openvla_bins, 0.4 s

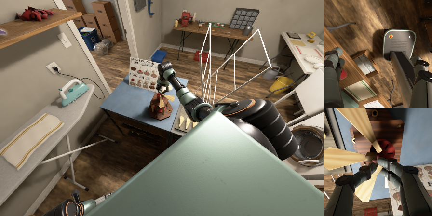R 2 -130 860, -7 47 88, -93 -34 11, 1, tips 0 -10 146, 12 7 146, -12 9 147. L -309 459 500, -4 59 81, 81 -46 37, 126, tips 0 75 145, 12 -74 147, -12 -74 147. Base. Camera 1684, 0 -57 -82

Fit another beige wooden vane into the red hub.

128 129 130 128 128 128 0 128 128 128 128 128 128 128 128 128 128 128 128 128 128 128 255 128 128 128 128 128 128 128 128 128 128 128 128
